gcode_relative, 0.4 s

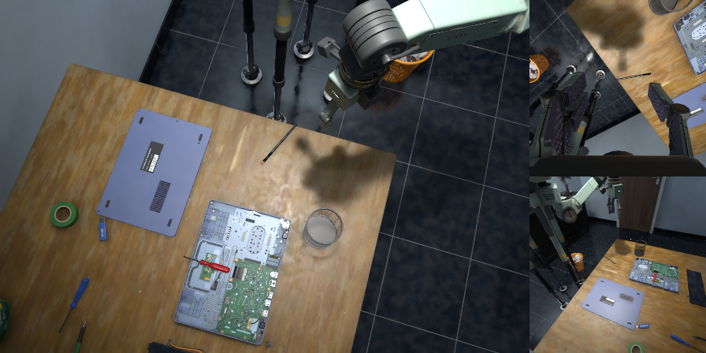R 508 -251 300, 0 0 -100, 18 -98 0, 74. Camera 737 -540 1067, -23 12 -97, 47 88 0

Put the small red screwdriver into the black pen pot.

G91 G1 X26.5 Y-83.9 Z-39.4 A-0.4 B-0.2 C7.8 S28.2
